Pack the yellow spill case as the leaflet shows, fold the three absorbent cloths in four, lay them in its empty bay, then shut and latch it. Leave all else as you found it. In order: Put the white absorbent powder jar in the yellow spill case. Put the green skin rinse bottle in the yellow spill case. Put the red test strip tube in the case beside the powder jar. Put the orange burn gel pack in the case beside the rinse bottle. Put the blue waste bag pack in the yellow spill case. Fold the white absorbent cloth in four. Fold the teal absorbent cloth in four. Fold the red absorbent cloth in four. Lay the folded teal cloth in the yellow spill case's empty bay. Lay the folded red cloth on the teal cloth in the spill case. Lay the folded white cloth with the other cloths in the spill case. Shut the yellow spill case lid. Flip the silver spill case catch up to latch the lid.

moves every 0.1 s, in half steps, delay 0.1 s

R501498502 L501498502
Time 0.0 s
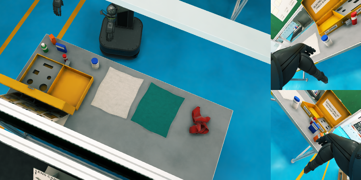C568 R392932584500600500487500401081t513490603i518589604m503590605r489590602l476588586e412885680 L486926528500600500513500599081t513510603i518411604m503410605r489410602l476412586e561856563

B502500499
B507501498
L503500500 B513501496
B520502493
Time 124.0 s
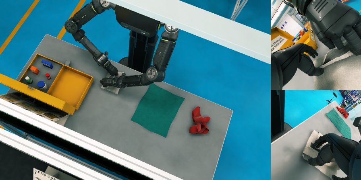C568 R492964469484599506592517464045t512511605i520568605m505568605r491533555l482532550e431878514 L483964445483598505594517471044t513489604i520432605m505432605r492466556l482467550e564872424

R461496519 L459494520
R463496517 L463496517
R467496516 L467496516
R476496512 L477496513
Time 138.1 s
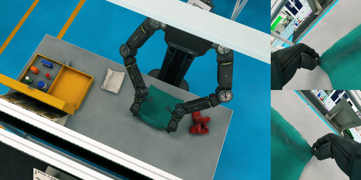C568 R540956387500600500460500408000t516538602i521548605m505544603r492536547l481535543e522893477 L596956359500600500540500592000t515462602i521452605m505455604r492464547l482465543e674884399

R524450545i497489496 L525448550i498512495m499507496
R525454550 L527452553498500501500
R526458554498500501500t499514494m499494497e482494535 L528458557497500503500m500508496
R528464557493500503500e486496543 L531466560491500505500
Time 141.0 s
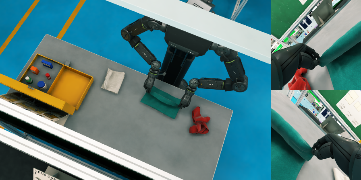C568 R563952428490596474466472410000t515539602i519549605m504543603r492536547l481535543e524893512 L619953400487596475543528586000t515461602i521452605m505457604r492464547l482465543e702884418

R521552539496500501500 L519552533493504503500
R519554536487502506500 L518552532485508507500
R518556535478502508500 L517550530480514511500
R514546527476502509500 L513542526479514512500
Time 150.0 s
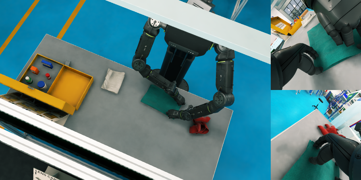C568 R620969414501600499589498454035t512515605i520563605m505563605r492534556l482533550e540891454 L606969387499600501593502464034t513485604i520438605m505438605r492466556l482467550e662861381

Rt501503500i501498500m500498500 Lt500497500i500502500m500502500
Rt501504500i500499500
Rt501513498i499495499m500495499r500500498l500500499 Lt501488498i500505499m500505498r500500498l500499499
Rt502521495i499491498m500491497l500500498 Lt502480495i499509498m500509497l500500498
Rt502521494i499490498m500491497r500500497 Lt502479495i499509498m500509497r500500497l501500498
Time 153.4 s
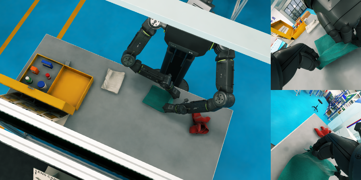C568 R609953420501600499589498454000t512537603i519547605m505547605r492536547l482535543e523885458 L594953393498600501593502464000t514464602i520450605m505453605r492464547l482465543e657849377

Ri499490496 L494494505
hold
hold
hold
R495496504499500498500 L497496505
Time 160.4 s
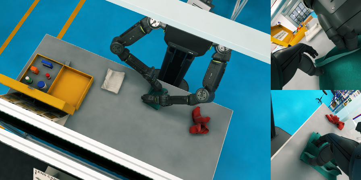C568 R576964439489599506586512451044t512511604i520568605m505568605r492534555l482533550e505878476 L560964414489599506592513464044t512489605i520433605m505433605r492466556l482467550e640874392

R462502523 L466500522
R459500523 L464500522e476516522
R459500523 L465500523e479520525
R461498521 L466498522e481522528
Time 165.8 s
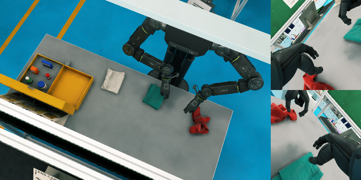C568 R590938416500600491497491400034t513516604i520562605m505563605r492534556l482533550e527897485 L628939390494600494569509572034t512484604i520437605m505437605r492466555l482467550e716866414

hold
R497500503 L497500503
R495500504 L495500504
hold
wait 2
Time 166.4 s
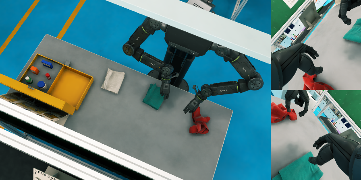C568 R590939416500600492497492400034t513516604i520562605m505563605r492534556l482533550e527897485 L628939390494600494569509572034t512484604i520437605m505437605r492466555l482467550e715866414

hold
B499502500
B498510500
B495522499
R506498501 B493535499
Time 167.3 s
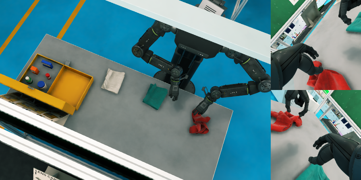C568 R609939412500600492497491400034t513516604i520562605m505563605r492534556l482533550e546897482 L646939386494600494569509572034t512484604i520437605m505437605r492466555l482467550e734866410

B488558498
B488554499
B489548499
B491540499
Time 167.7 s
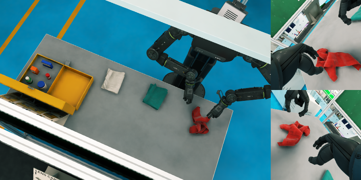C568 R633939407499600492497492400034t513516604i520562605m505563605r492534556l482533550e570897477 L671939381493600494569509572034t512484604i520437605m505437605r492466555l482467550e758866405

B494530499
B496519499
hold
hold
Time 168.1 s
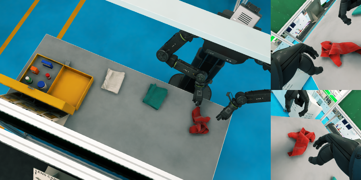C568 R647938404499600492496492400034t513516604i520562605m505563605r492534556l482533550e583897475 L684939378493600494569509571034t512484604i520437605m505437605r492466555l482467550e771867401

hold
hold
hold
hold
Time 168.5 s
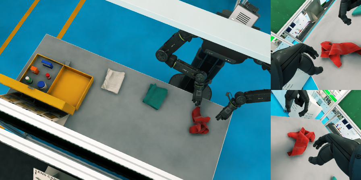C568 R645939405500600491496491400034t513516604i520562605m505563605r492534556l482533550e584897475 L683939378494600494570509571034t512484604i520437605m505437605r492466555l482467550e772866401

hold
hold
hold
R503504503500496500500i500501500 L495504504502498499500
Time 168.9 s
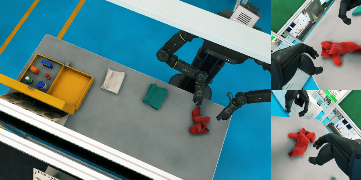C568 R646939404499600492496492400034t513516604i520562605m505563605r492534556l482533550e584897475 L684939378494600494569509571034t512484604i520437605m505437605r492466555l482467550e772866401

R508508504503492500500m500501500 L492512506502494499500
R518520503503482500500 L485528510505490496500i500501500m500501500
R525530503506474501500t500499500i500501500 L479542512505486493500i500500501
R528540503508466501500 L473552514508484494500t501495500i500502500m500502500r500500499
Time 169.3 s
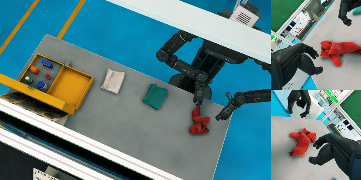C568 R647940404500600492500492400035t513516604i520563605m505563605r492534556l482533550e584897474 L683940378494600494568508573034t512484604i520437605m505437605r492466555l482467550e771868402

R530548502508464501500t500498500i500501500m500501500 L473558514507484492500t500499500i500501500m500501500r500501500
R531556500508464501500i500501500 L474560513506484495500
R533562499507466499500 L476562512506488495500
R530568499507472499500 L480562511505490496500
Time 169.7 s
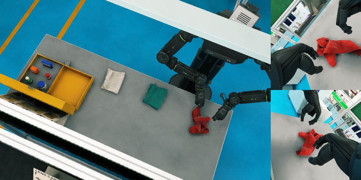C568 R652947405500600497518497402037t513514604i520564605m505564605r492534556l482533550e584896471 L679949380498600498562502579031t513482604i520439605m505439605r492467555l482467550e764877403

R524572498504480499500e518504475 L485564510r500499500
R517574496503488500500 L487564506
R511572494 L488562502
R508560494 L490552500
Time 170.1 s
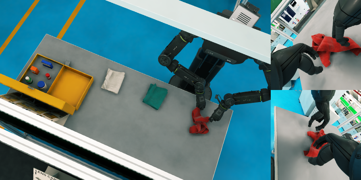C568 R656958404500600500531500405038t512514604i520564605m505565605r492534556l482533550e587897467 L676959381500600500558500581032t513483604i520439605m505439605r492466555l482467550e759884406

R503546495 L493538501e478516502
R500534497 L496528501
R499526498 L498524501
R498522501 L500520500
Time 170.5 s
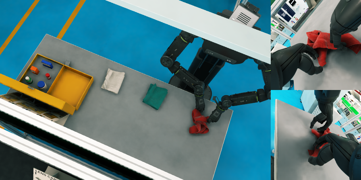C568 R657967403500600500532500405038t512514604i520564605m505565605r492534556l482533550e591899466 L675967381500600500558500581032t513483604i520439605m505439605r492466555l482467550e755887407

R500516503 L501516502
hold
hold
R500504503
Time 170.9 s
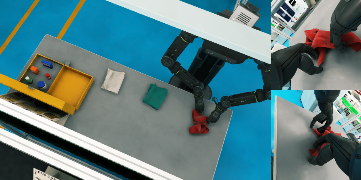C568 R657970403500600500532500405038t512514604i520564605m505564605r492534556l482533550e592899466 L675970381500600500558500581032t513483604i520439605m505439605r492466555l482467550e754888407

hold
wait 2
Rt500505500i500495500m500496501
R500502503 Lt501493499i500504499m500504499r500500499
Ri500495500 Lt500499500i500502500m500502500r499500500
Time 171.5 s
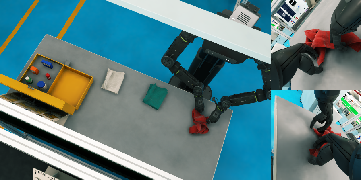C568 R657970403500600499532500405034t513516604i520562605m505562605r492534556l482533550e592899466 L675970381500600500558500581032t513483604i520439605m505439605r492466555l482467550e754888407

Ri500499500m500500501 Lt500495500i500503500m500503500
Rt501512498i499494499m500495499r500500498l500500499 Lt501488497i499507499m500506498r500500498l500500498
Rt502521494i499490497m500491497l500500498 L500502503t502478493i499511497m499510496l501500498
Rt502525491i499487496m500488496r500500497l501500498 Lt502478492i499513497m499511496
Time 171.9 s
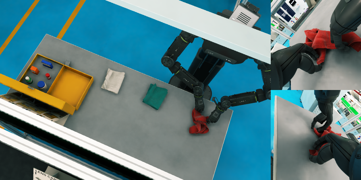C568 R657970403500600500532500405021t513524604i519557605m505558604r492534555l482533549e592899466 L675970381500600500558500581017t513474603i519444605m505444604r491466554l482467549e754888407

Rt502519493i499489497m500490497l501500498 Lt501484494i499510497m500509497r500500498l501499498
Rm500493498r500500498l501500498 Lm500506499r500500498
Ri499493499m499493499r500500498 Lt501492497i499508498m500505499r500500498l500500498
Rt501510496i499492498m499492498r500500498l500500498 Lt501491497i499509498r500500498l500500498
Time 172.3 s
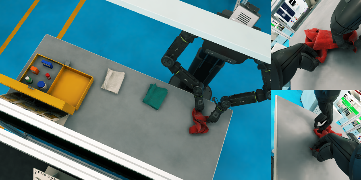C568 R657970403500600500532500405000t514538600i519549603m505550602r492534552l483533547e592899466 L675970381500600500558500581000t514460599i519450603m505454601r492466552l483466547e754888408

Rt501511495i499491497r500500498l500500498 Lt501490496i499510497m500504499r500500498
Rt501513495i499490497m500491497r500500498 Lt501489495i499511496m500505499r500500498l500500498
Rt501513494r500500498l500501498 Lt501488495m500505499r500500498
Rt501514494r500500498 Li498512496m500505498r500499498l500499498
Rt501515493i498488496m500490496r500501498 Lt502488494m500505498
Rl500501499 Lt502487494i497512496
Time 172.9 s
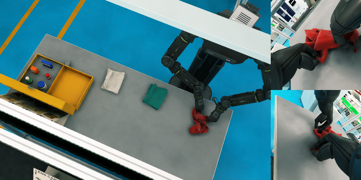C568 R657970403500600500532500405000t514537601i519548604m505548604r492534549l482534544e592899466 L675970381500600500558500581000t514459600i521452604m505457602r492466549l482466544e754888407

Rt501516493 Lm499505498r499499499l500499499
Ri499488495m498490495r499501499 Li497512496m499505498
Rt501517492m498490495 Lt502486493m499506498
R498498501i499487495l500501500 L500498500i497513495r500499499
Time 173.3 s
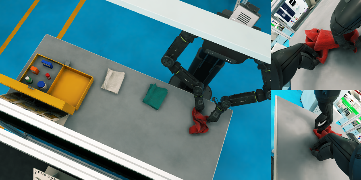C568 R657970403500600500532500405000t514537602i519548605m506548604r492535548l482535543e592899466 L675970381500600500558500581000t514460601i520452605m505459602r491465547l482465543e754888407

R498488501r500501499 L500490500t502485492
R496470498 L500476500t502484492i497514495m500505497
R492448496t501517492 L499456498
R488430494m500490496 L499440498
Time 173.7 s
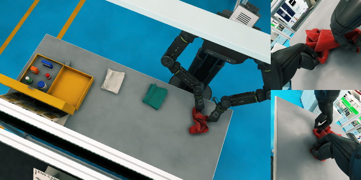C568 R657968403500600500532500405000t514538601i521545604m504546604r492536547l482535543e591899466 L675969381500600500558500581000t514460601i520452605m504460602r491464547l482465542e754888407

R481422492500502500500e461480490 L497432497t502483491m499505497
R477418493502504499500t501518491m500490495e460478489 L494430499i497515494m499506497
R471420495503508500500i496489496m500490495e461478490 L493428498502500499500
R467420494503510500500 L492428499m501504498
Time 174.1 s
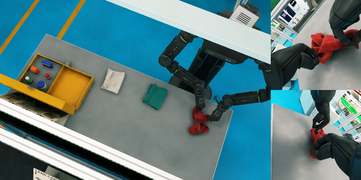C568 R654957401500600500531500405000t515538602i521545604m504546604r492536547l482535543e586896465 L675959380500600500558500581000t513459601i520452606m503461601r492464547l482465542e757884405

R461422496503512500500 L490428498503498497500
R458424496503516500500i497488495 L490428500503498497500
R455428498506518501500t502519490m500490494 L489428499503498497500m500504498e500480474
R450430499506520501500 L487428500505498496500
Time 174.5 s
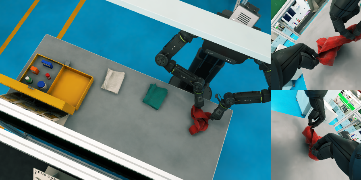C568 R649945400500600502525502403000t514538602i520545605m505545604r492536547l482535543e580893465 L673948380501600501557498582000t513458601i520453606m504462601r492464547l482465542e759881402

R446432500507520502500 L486430501
R443434500507522502500 L484430500505498496500
R440438499507524502500m498489494 L483430501505498496500m501502499
R439440501507526502500e466474499 L483430501506498495500
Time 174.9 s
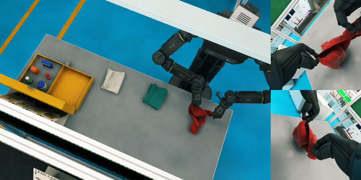C568 R641934400500600505514505401000t515538602i520545605m506545604r492536547l482535543e576890465 L671937379502600504557496582000t513458601i520453606m503464601r492464547l482465542e758878398

R436442500507528502500e451452481 L480430501506498495500
R439450501507526502500m501491495e437428461 L483438501506498495500m500503498
R452462501506520501500e441424455 L484452503t502484492
R466476502504514502500e457440466 L491468502
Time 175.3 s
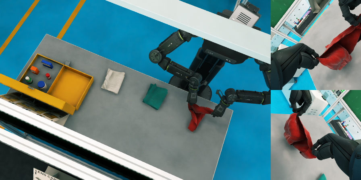C568 R631925400500600509500509400000t515538602i520546605m502543603r492536547l482535543e569883463 L668926380505600507555492583000t513458601i521453606m504464601r491464547l482465542e756878394

R481488502503508500500e476464480 L496482501502500499500m501502499
hold
Li496516493
R500498503
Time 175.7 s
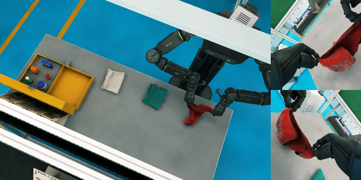C568 R627922400501599510494510401000t515538602i520546605m503543604r492536547l482535543e563876459 L667922379506599508555490583000t513457601i521452606m504465600r492464547l482465542e754877393

Lt502484491m500501500
hold
hold
Li495516493
hold
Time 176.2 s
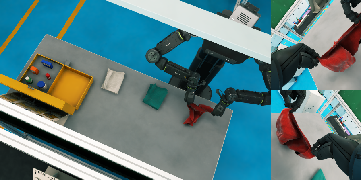C568 R627922400501599510494511401000t515538602i520546605m503543604r492536547l482535543e563876459 L667922379506599508555490583000t514457601i521453606m505466599r492464547l482465542e754877393

Ri497487494 Li497517493
hold
hold
Lm500501500
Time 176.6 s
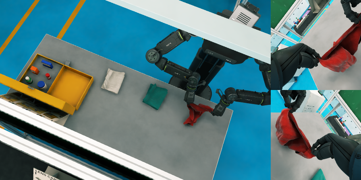C568 R627922400501599510494511401000t516538602i521545605m503543604r492536547l482535543e563876459 L667922379506599508555490583000t514456601i524455605m504466600r492464547l482465542e754877393

Li493513495
hold
hold
Lm500502499
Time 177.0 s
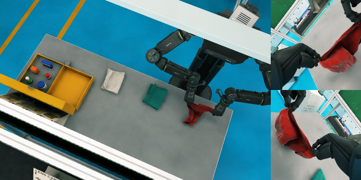C568 R627922400501599510494511401000t516538602i522545605m503543603r492536547l482535543e563876459 L667922379506599508555490583000t514456601i524457606m504466600r492464547l482465542e754877393

Lt502484491
hold
Lt503487493
Lt503493496
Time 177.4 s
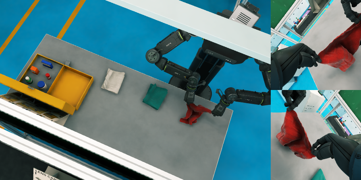C568 R627922400501599510494511401000t516538602i522545605m503543603r492536547l482535543e563876459 L667922379506599508555490583000t513446596i520464603m504467600r492464547l482465542e754877393

Lt502497498
hold
hold
Lt503496498
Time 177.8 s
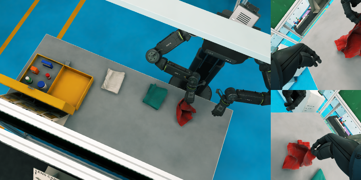C568 R627922400501599510494511401000t516538602i522545605m503542603r492536547l482535543e563876459 L667922379506599508555490583000t513446596i520464603m504467599r492464547l482465542e754877393

Li497504498
hold
Lt502502502i498501500m500498502r500499499l500499499
Lt501510506i501498500m501494504r500499498
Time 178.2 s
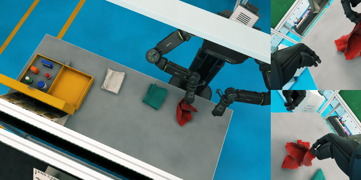C568 R627922400501599510494511401000t516538602i522545605m503542603r492536547l482535543e563876459 L667922379506599508555490583000t512446596i518463603m504467600r492464547l482465542e754877393

Lt500515508i502497500m501492504r500499499
Lt499514508m501493504r500501502l501501502
Li501498499r500501503l501502503
Lt497514506i501498499r500502504l501502503
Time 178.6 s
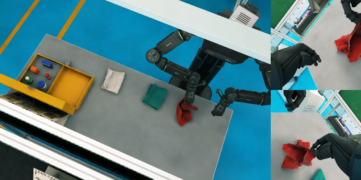C568 R627922400501599510494511401000t516538602i522545605m503542603r492536547l482535543e563876459 L667922379506599508555490583000t514447599i520461603m504464602r492464547l482464542e754877393

Lt497517506i502497500m500494503r500501504l500501503
Lm500494502r500501504l500501504
Lt496516506i502497501r500501504l500501504
Lt496512504i501499500m500495502
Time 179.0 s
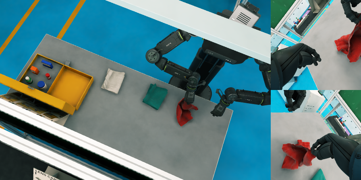C568 R627922400501599510494511401000t516538602i522545605m503542603r492536547l482535543e563876459 L667922379506599508555490583000t514451601i521460602m504463602r492465552l482466547e754877393

hold
Li501499500
Lt496510503
Lt496508503i501499500m499496502r500500499l500500499
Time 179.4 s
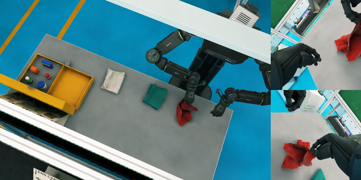C568 R627922400501599510494511401000t516538602i522545605m503542603r492536547l482535543e563876459 L667922379506599508555490583000t514452601i522460602m504463602r492466554l482467549e754877393

hold
Lr500499498l500500498
Lt496509503i501499501m500496502
hold
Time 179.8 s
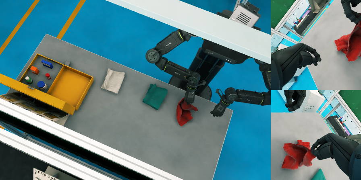C568 R627922400501599510494511401000t516538602i522545605m503542603r492536547l482535543e563876459 L667922379506599508555490583000t513453602i522459602m504463602r492465552l482467547e754877393

Ll501500500
Lr500501501l501500501
Lt496509502m500495502
Lr500501502l500500501
Ll500500501
